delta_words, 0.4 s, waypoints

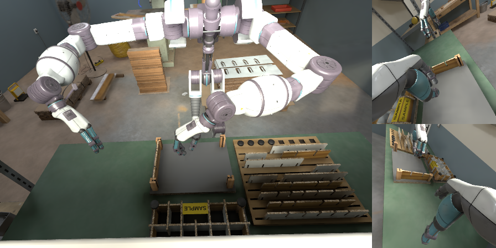R -455 585 511, 0 100 0, 75 0 -66, 119, tips 21 -14 152, 30 130 154, 6 130 155. L -33 625 473, -5 100 -2, 97 6 25, 13, tips 21 -41 153, 30 -75 155, 6 -75 154. Base. Camera 772, -4 71 70, 100 6 0

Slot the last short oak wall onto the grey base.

R right 0t500500500i500500500m500500500 L right 141 away 4 ccw 21 open 1t500500500i500500500m500500500 B500500500
